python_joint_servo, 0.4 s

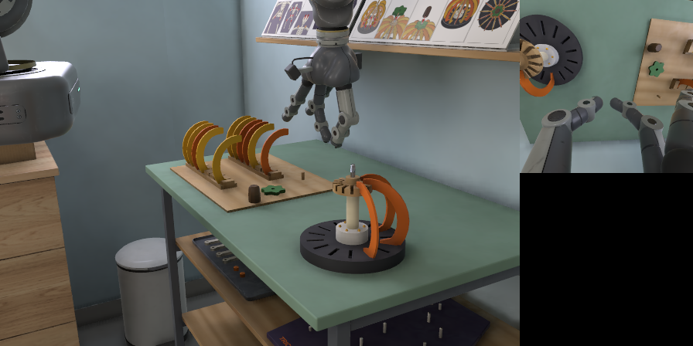R joints -27 42 -16 97 13 47 -119, 625 179 177, 4 11 -99, -23 97 10, 12, tips 0 -18 176, 30 122 159, 0 17 178, -30 124 157. Torso joints 866. Base. Camera 232 -800 414, 23 93 -29, 97 -25 -3
arm.servo_j([-0.466, 0.730, -0.273, 1.702, 0.222, 0.825, -2.078])
arm.gripper.move(0.012)
arm.move_thumb(0.000, -0.018, 0.176)
arm.move_index(0.030, 0.122, 0.159)
arm.move_middle(0.000, 0.017, 0.178)
arm.move_ring(-0.030, 0.124, 0.157)
torso.move(0.866)
base.move(0.000, 0.000, 0.000)

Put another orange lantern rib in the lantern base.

arm.servo_j([-0.688, 0.693, -0.269, 1.760, 0.270, 0.641, -1.824])
arm.move_thumb(0.000, -0.019, 0.176)
arm.move_index(0.030, 0.126, 0.156)
arm.move_middle(0.000, 0.016, 0.178)
